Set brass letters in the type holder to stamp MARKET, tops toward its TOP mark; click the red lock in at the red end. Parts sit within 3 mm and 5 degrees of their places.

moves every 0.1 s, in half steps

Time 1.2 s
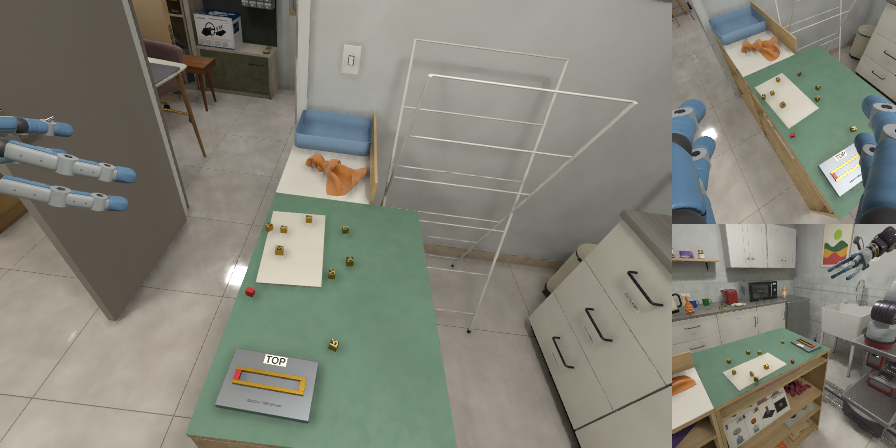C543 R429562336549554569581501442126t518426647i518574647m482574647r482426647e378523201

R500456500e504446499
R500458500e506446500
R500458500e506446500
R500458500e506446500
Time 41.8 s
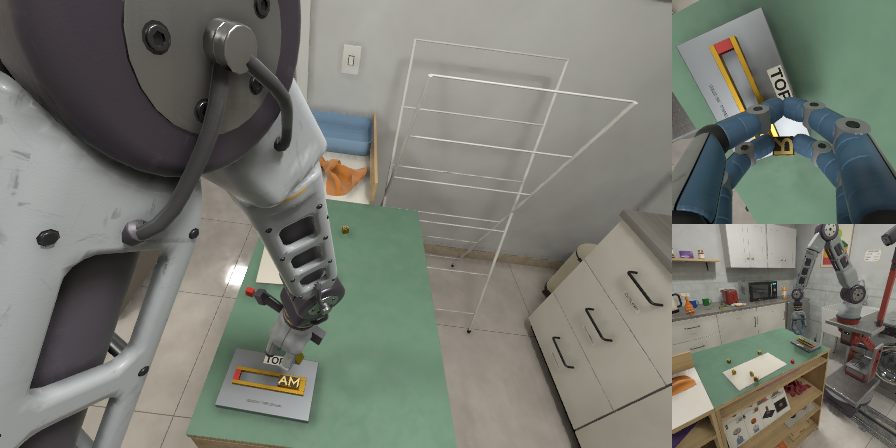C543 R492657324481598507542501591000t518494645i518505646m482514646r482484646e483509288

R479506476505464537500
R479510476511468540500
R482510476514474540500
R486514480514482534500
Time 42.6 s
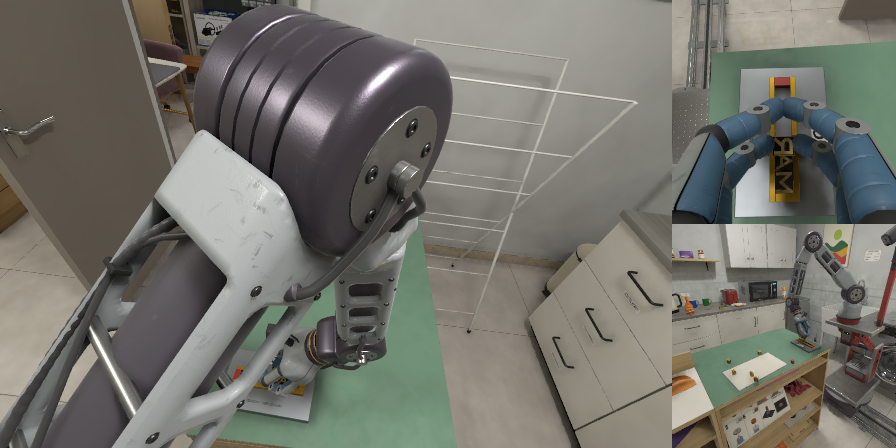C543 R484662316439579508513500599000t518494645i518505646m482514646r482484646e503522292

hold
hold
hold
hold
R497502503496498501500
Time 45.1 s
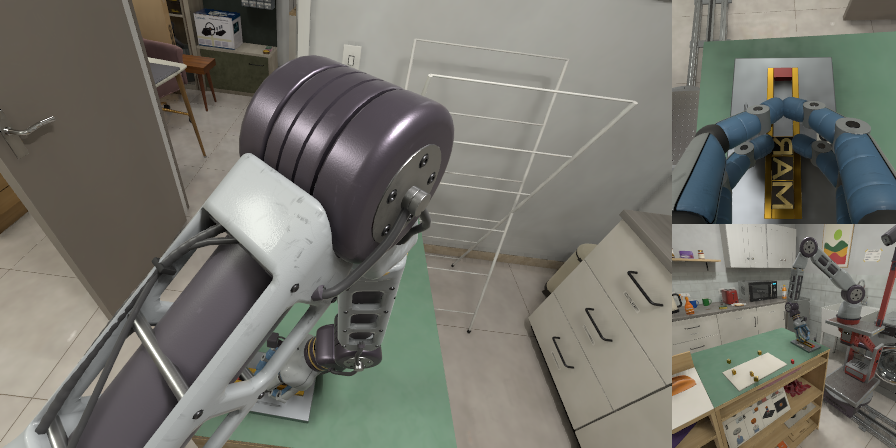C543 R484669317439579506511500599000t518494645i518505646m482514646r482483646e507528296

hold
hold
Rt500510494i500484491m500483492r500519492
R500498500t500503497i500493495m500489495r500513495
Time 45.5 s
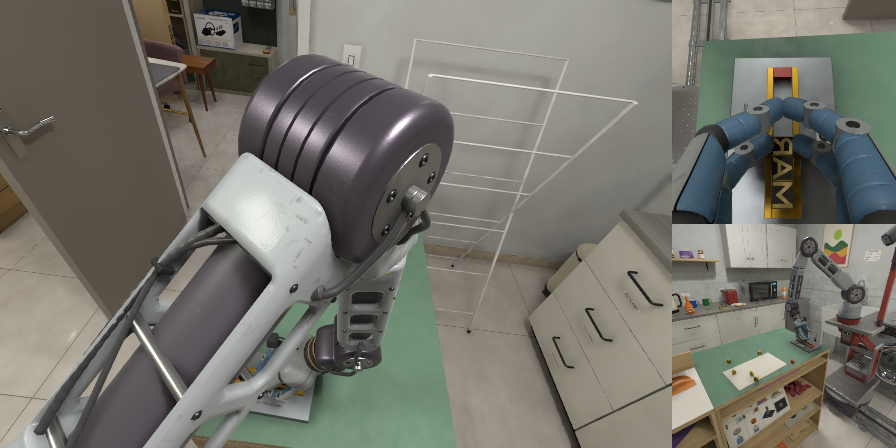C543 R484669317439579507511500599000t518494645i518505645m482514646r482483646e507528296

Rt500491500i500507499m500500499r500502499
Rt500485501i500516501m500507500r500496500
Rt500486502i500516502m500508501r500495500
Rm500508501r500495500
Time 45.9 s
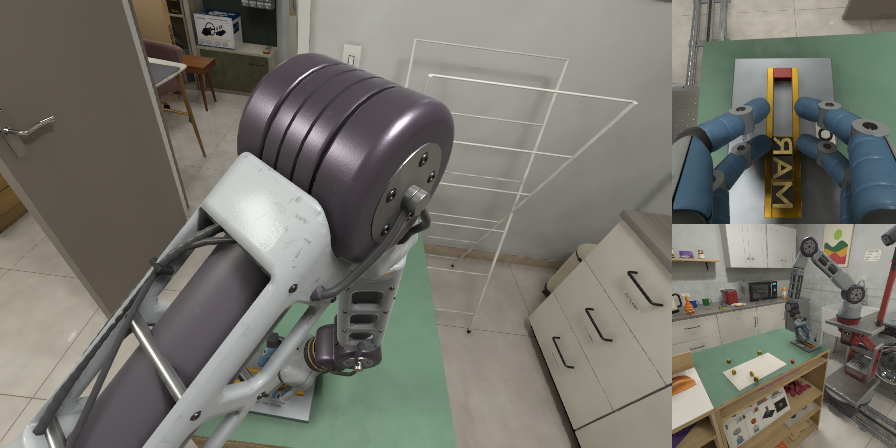C543 R484669317439579507511500599023t518480646i518519646m482520646r482480646e507528296

Rm500504501
Rm500501500r500499500
R500498500t500498500i500503500m500501500r500499500
R500490500t500498500r500499500
R500482500500498500500t500498500
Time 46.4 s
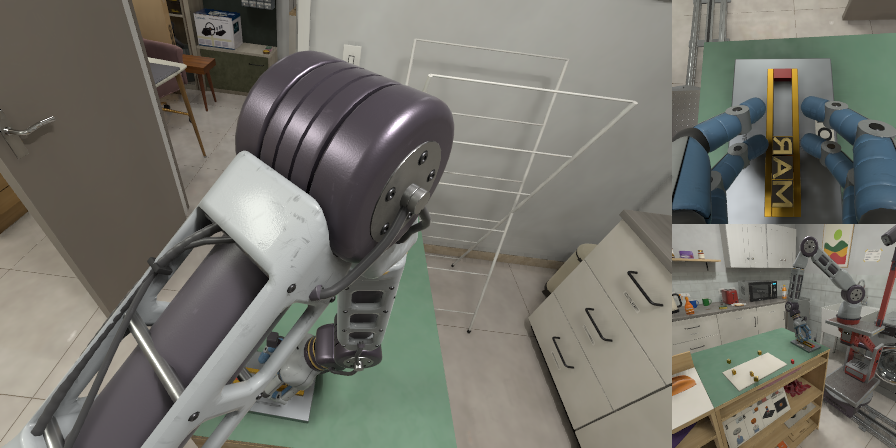C543 R484668317439579507511500599030t518477647i518523646m482523647r482477646e506527296

R503474506504490496500
R507470516510480493500
R510472524513466490500
R511480531516454488500
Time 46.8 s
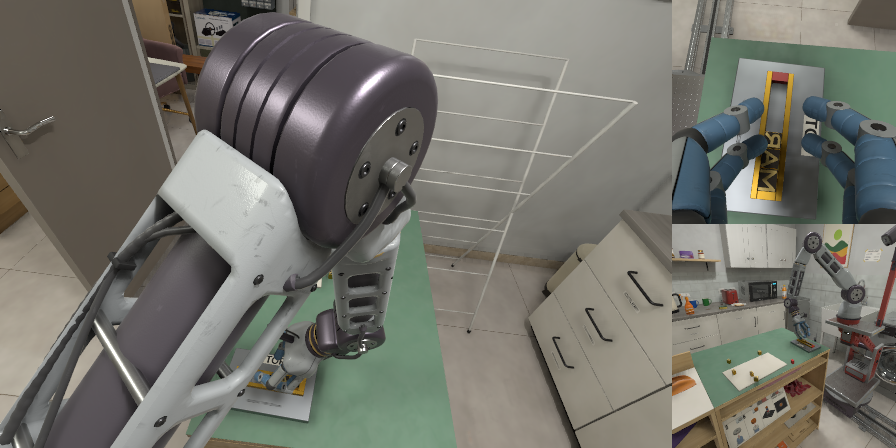C543 R485663320442581503496494600032t518476647i518524646m482524647r482476646e501522294

R512486533516446485500
R515490536516442485500
R516492537514442486500
R516494537513440485500
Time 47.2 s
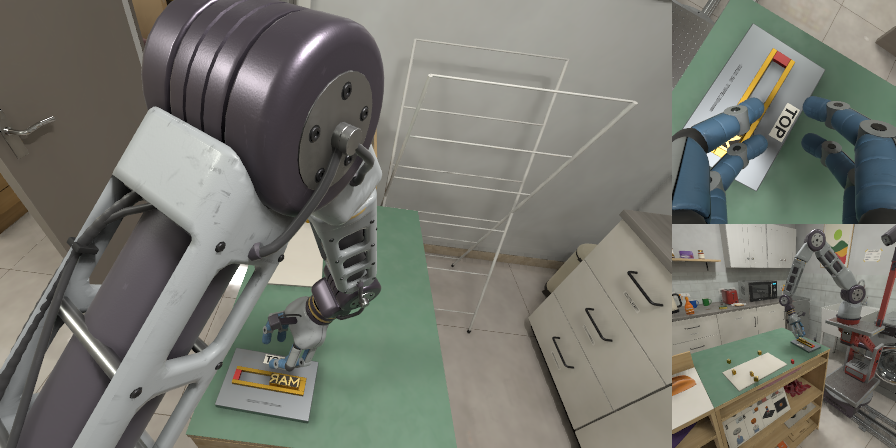C543 R489660327453587490454485588032t518476647i518524646m482524647r482476646e494521298

R518496538510440485500
R519496540509440486500
R521498539509440486500
R519498540506440486500
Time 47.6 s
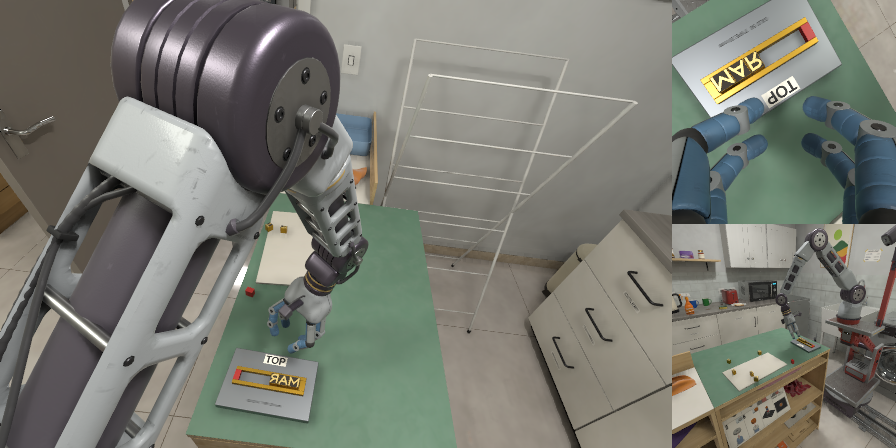C543 R493660335469593479419486557032t518476647i518524646m482524647r482476646e487521303

R521498541503438486500
R522498543503438486500
R521498544503440486500
R520500547500440486500
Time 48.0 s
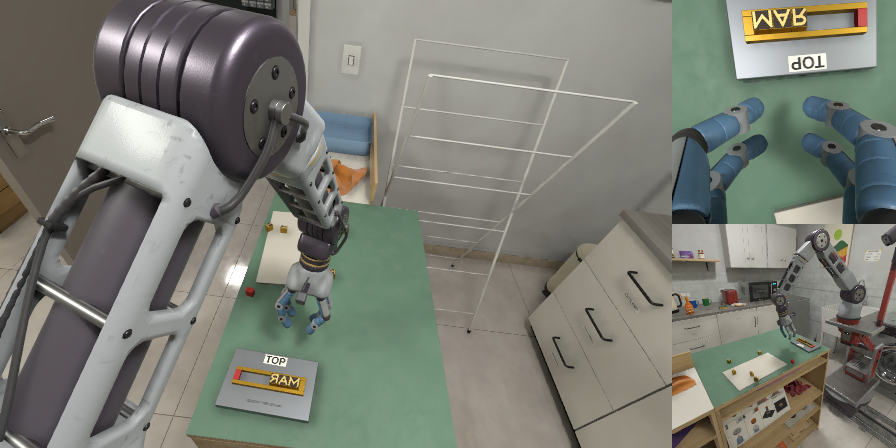C543 R499659344490596472401494514032t518476647i518524646m482524647r482476646e482524309

R522500548499438484500
R522500548496438484500
R522500551495440483500
R522502551492440483500
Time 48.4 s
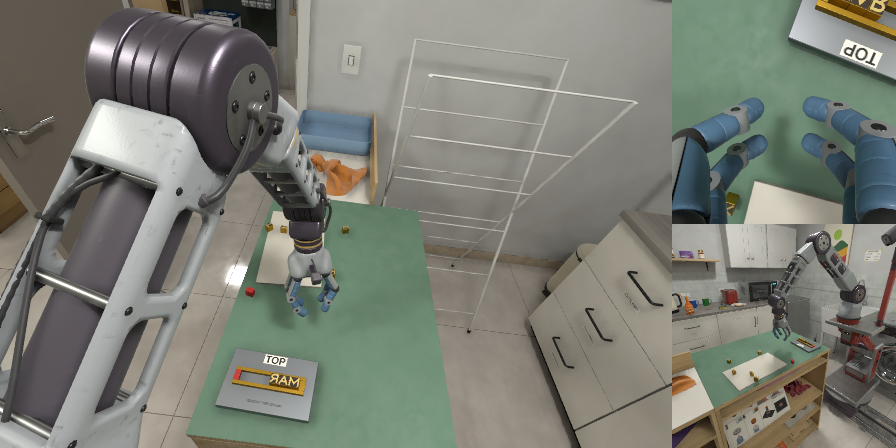C543 R504659355515594471405505468032t518476647i518524646m482524647r482476646e476528315

R522502551492440483500
R522502554489442483500
R522504557488442481500
R520506558486442480500
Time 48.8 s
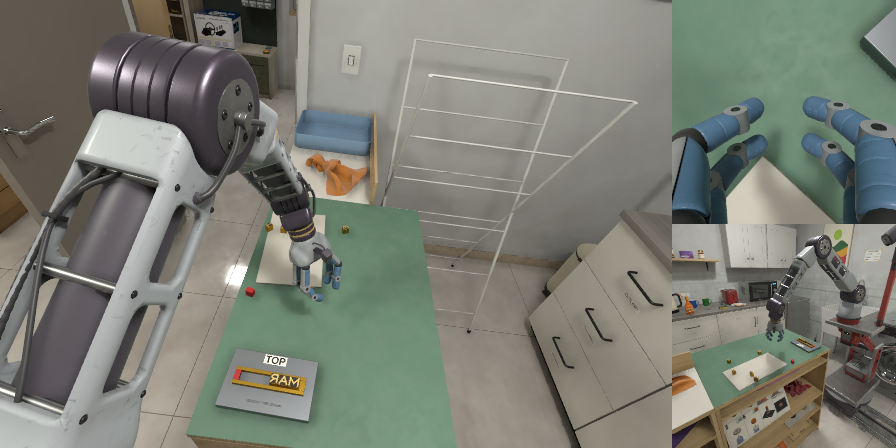C543 R510660367538589475430510430032t518476647i518524646m482524647r482476646e471533321

R519506560483442480500
R520508561483444480500
R520512561483446480500
R519516560483450480500
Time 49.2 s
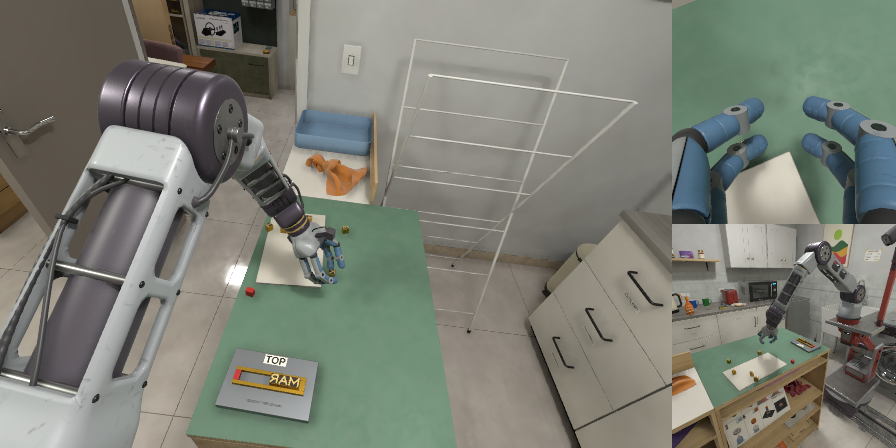C543 R515661380559579485467507406032t518476647i518524646m482524647r482476646e467541327

R515518553485460481500
R515520544489470486500
R511520531494480491500
R507516518497490494500
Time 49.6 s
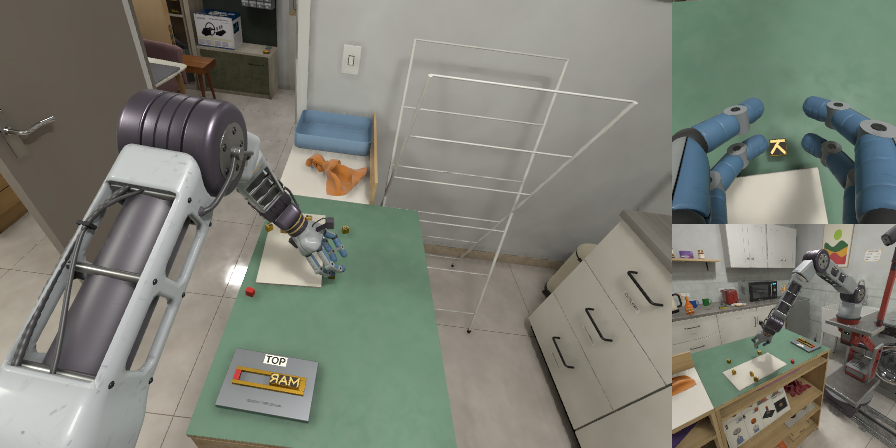C543 R518665390569572493490500400032t518476647i518524646m482524647r482476646e465549332

R503508509
hold
hold
hold
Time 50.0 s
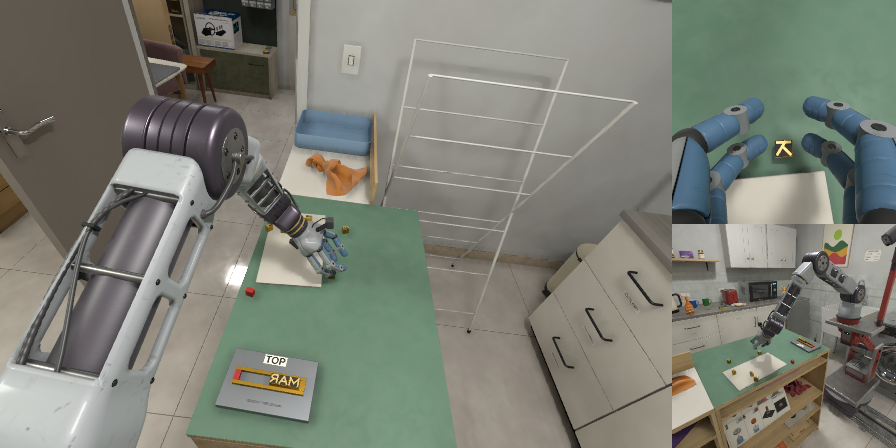C543 R519666391571571494492500400032t518476647i518524646m482524647r482476646e465551333

R499508501500498500500
R500516503
R500524503500498500500
R499528501501496501500
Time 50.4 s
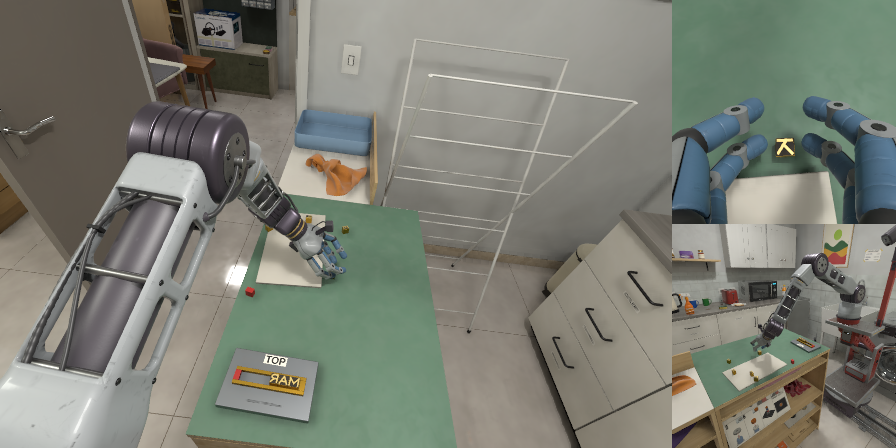C543 R519670392571571495493500400032t518476647i518524646m482524647r482476646e465553334

R499526501
R500518500t500502500i500499500m500498500r500501500
R500512500t500505500i500496500m500495500r500504500
R500506500t500505500m500495500
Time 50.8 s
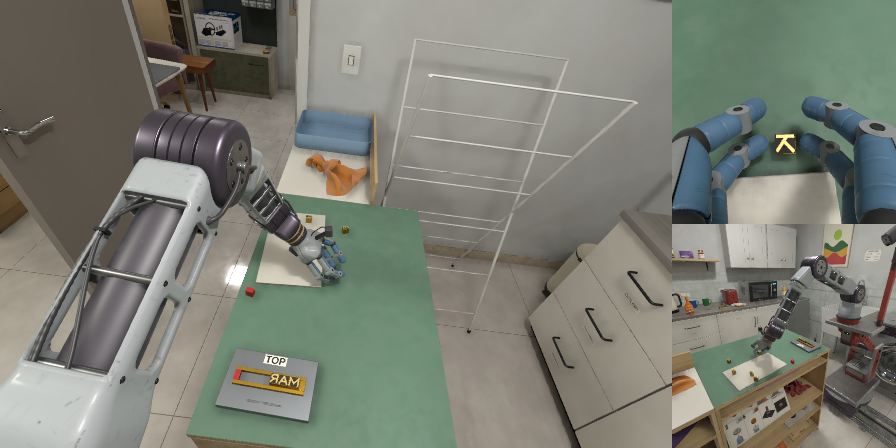C543 R518674392570571496494500400027t518479647i518522646m482521647r482478646e465556335

Rt500505500i500496500m500495500r500504500
R500502500t500505500i500496500m500495500r500504500
Rt500505500i500496500m500495500r500504500
Rt500505500i500496500m500494500r500504500
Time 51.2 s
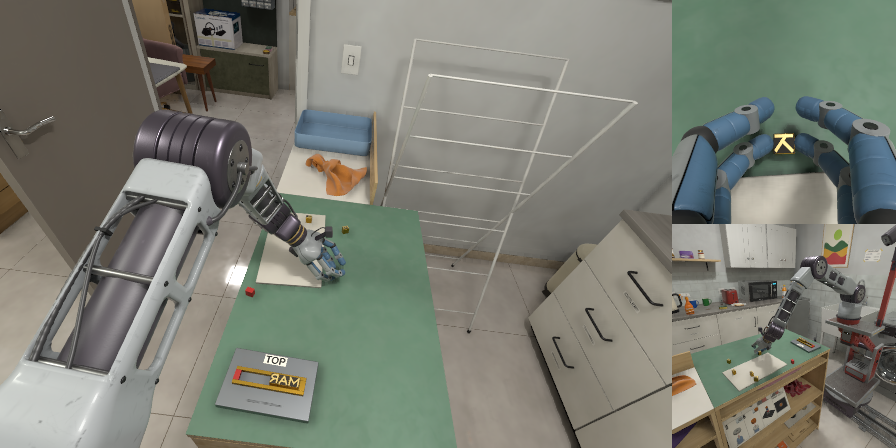C543 R519674392570571496494500400016t518485647i518517646m482516647r482482646e465556335

Rt500505500i500496500m500499500r500504500
Rt500505500i500496500r500499500
Rt500505500i500496500m500500499
Rt500505500i500496500r500499500
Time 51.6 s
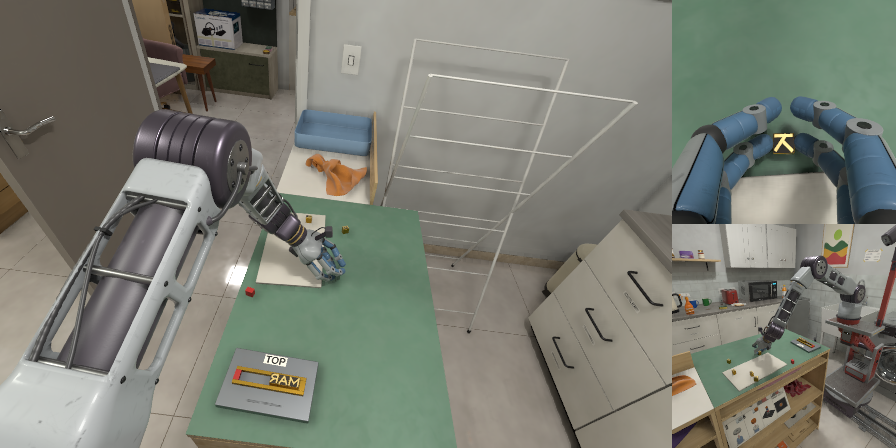C543 R518674392570571496494500400005t518492647i518513646m482517647r482482647e465556335

Rt500505500i500496500
Ri500496500
Ri500496500
Ri500495500
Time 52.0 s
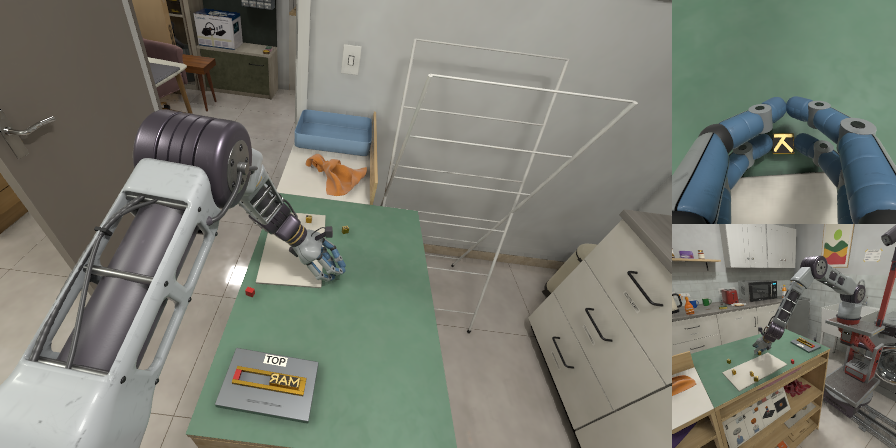C543 R519674392570571496494500400000t518495647i518509647m482516647r482481647e465556335

Ri500495500
Rt500502499i500497499m500497499r500504499
Rt500507497i500492496m500491497r500510497
Rt500512494i500485492m500484494r500517494
R500498500t500514492i500481489m500480491r500520491
R500490500
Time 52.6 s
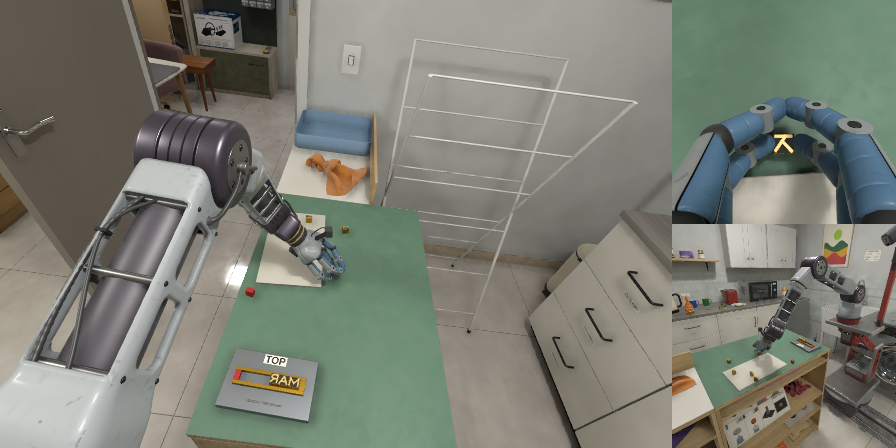C543 R519674392570571496494500400000t518496646i518507646m482515646r482484646e465556335

R500480497t500513493i500482490
R496464490
R489452477501502499500
R477446453504504499500
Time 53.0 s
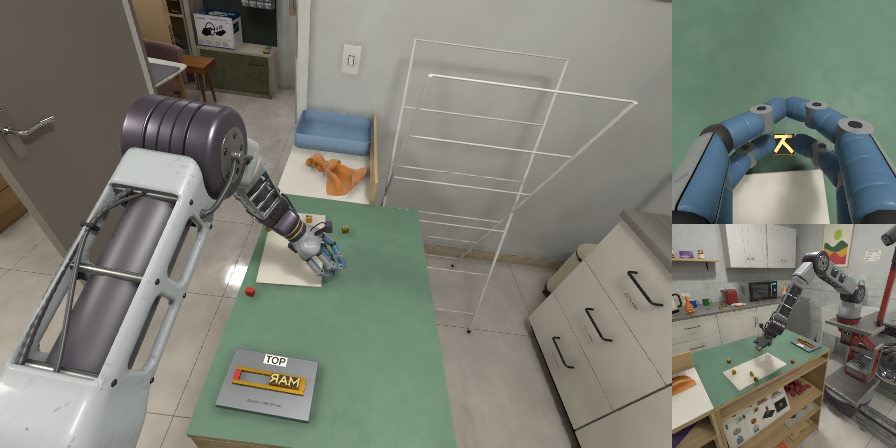C543 R517667389571571496494501400000t518497646i518507646m482515646r482484646e464549332

R469448430506506500500
R460454410506506500500
R455466399504508501500
R451476392504508501500
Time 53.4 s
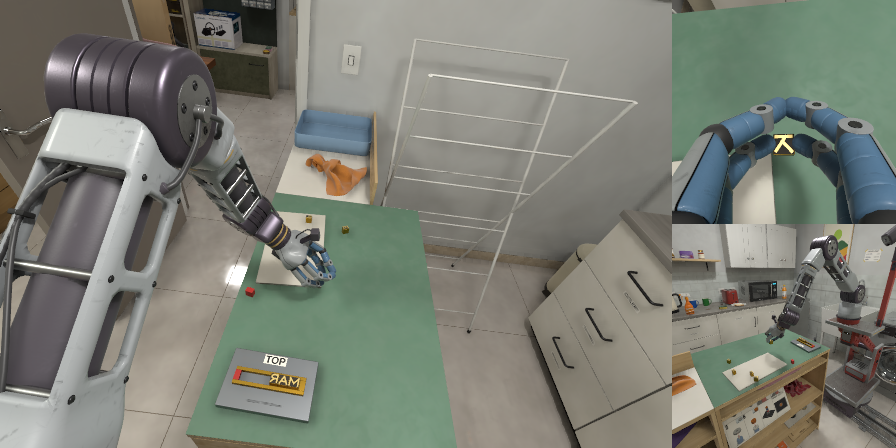C543 R509657371570571497490505401000t518497646i518507646m482515646r482484646e460533322

R449484390504508501500
R449490390503506500500
R449496390501506501500
R449504390
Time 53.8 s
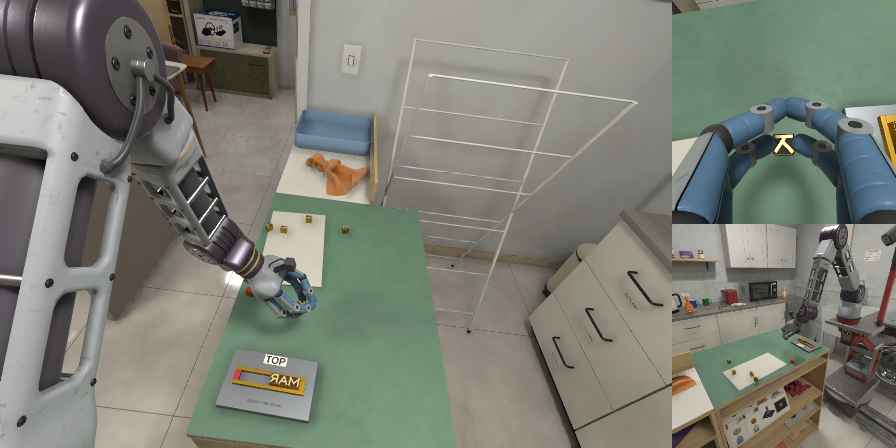C543 R498655347570572496485509401000t518497646i518507646m482515646r482484646e453522314

R451508392499504501500
R452514399496502501500
R456520409493500501500
R464524426492498500500
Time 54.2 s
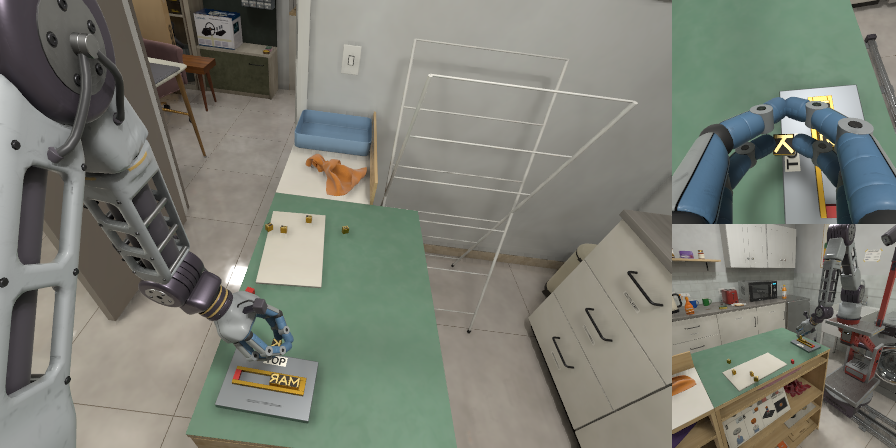C543 R488657325569572494485506401000t518497646i518507646m482515646r482484646e446519311

R474524444490496498500
R482522464490498498500
R490516481493498501500
R496508493
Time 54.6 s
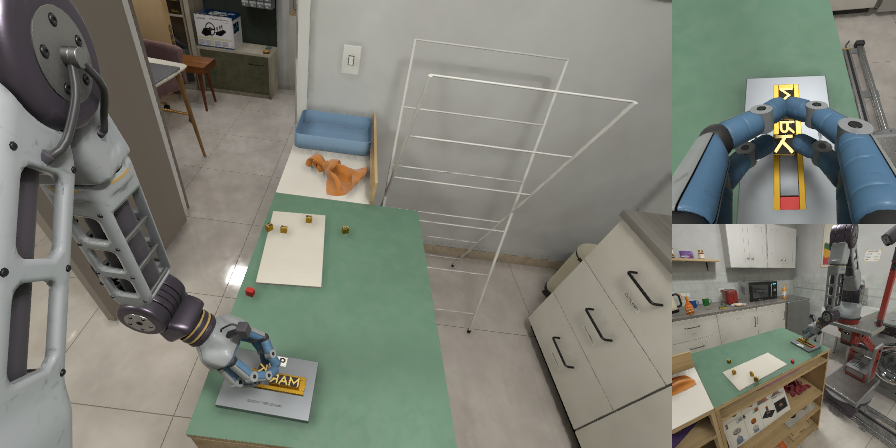C543 R484662316570571491487501401000t518497646i518507646m482515646r482484646e441523314

R500502497
R500500500499500499500
R500500500
hold
